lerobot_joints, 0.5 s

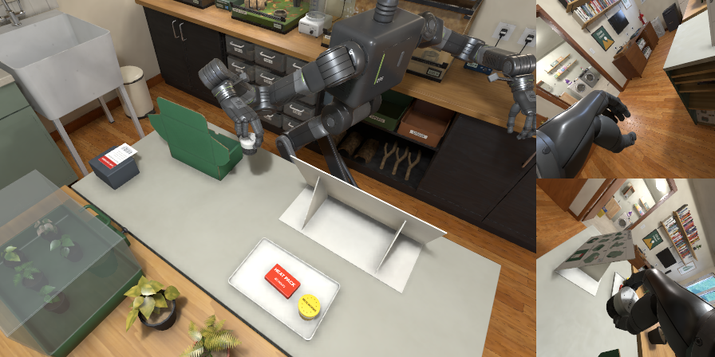R joints -45 12 116 117 111 -103 -58, -18 -527 1029, 33 -16 -93, 94 17 30, 47, tips 15 17 124, 24 78 125, 6 80 125, -10 43 56, -22 42 51. L joints 35 63 -30 120 62 -56 13, 470 242 986, 22 -13 -97, -83 49 -26, 30, tips 15 -25 124, 21 -69 125, 4 -70 125, -12 -70 121, -28 -72 110. Torso joints 307. Base. Camera 568 -941 1660, -51 43 -75, 63 77 1
{"right_j1.pos": -45.0, "right_j2.pos": 12.3, "right_j3.pos": 115.9, "right_j4.pos": 117.2, "right_j5.pos": 111.0, "right_j6.pos": -103.3, "right_j7.pos": -58.1, "right_grip.pos": 49, "right_thumb_x.pos": 15.0, "right_thumb_y.pos": 16.8, "right_thumb_z.pos": 124.2, "right_index_x.pos": 23.8, "right_index_y.pos": 78.4, "right_index_z.pos": 125.2, "right_middle_x.pos": 6.1, "right_middle_y.pos": 79.6, "right_middle_z.pos": 125.0, "right_ring_x.pos": -10.0, "right_ring_y.pos": 43.2, "right_ring_z.pos": 55.7, "right_little_x.pos": -22.0, "right_little_y.pos": 42.0, "right_little_z.pos": 51.1, "left_j1.pos": 35.2, "left_j2.pos": 63.1, "left_j3.pos": -29.6, "left_j4.pos": 120.1, "left_j5.pos": 62.4, "left_j6.pos": -55.9, "left_j7.pos": 13.4, "left_grip.pos": 31, "left_thumb_x.pos": 15.0, "left_thumb_y.pos": -24.7, "left_thumb_z.pos": 124.2, "left_index_x.pos": 21.0, "left_index_y.pos": -68.9, "left_index_z.pos": 125.3, "left_middle_x.pos": 4.2, "left_middle_y.pos": -69.6, "left_middle_z.pos": 125.3, "left_ring_x.pos": -12.5, "left_ring_y.pos": -70.0, "left_ring_z.pos": 121.5, "left_little_x.pos": -28.0, "left_little_y.pos": -71.7, "left_little_z.pos": 109.6, "t1.pos": 306.9, "forward.pos": 0.0, "left.pos": 0.0, "turn_left.pos": 0.0}

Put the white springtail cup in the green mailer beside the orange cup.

{"right_j1.pos": -49.7, "right_j2.pos": 4.9, "right_j3.pos": 125.5, "right_j4.pos": 105.6, "right_j5.pos": 113.4, "right_j6.pos": -109.2, "right_j7.pos": -67.4, "right_grip.pos": 34, "right_thumb_x.pos": 15.2, "right_thumb_y.pos": 26.9, "right_thumb_z.pos": 123.3, "right_index_x.pos": 23.3, "right_index_y.pos": 75.5, "right_index_z.pos": 125.0, "right_middle_x.pos": 6.1, "right_middle_y.pos": 74.1, "right_middle_z.pos": 124.1, "right_ring_x.pos": -10.1, "right_ring_y.pos": 43.4, "right_ring_z.pos": 55.3, "right_little_x.pos": -21.6, "right_little_y.pos": 42.0, "right_little_z.pos": 51.2, "left_j1.pos": 35.3, "left_j2.pos": 63.0, "left_j3.pos": -29.6, "left_j4.pos": 120.0, "left_j5.pos": 62.4, "left_j6.pos": -56.0, "left_j7.pos": 13.4, "left_grip.pos": 31, "left_thumb_x.pos": 14.3, "left_thumb_y.pos": -24.6, "left_thumb_z.pos": 124.2, "left_index_x.pos": 21.0, "left_index_y.pos": -69.5, "left_index_z.pos": 125.3, "left_middle_x.pos": 4.1, "left_middle_y.pos": -69.5, "left_middle_z.pos": 125.3, "left_ring_x.pos": -12.5, "left_ring_y.pos": -70.6, "left_ring_z.pos": 121.5, "left_little_x.pos": -28.0, "left_little_y.pos": -71.5, "left_little_z.pos": 109.6, "t1.pos": 306.9, "forward.pos": -0.2, "left.pos": 0.0, "turn_left.pos": 0.0}
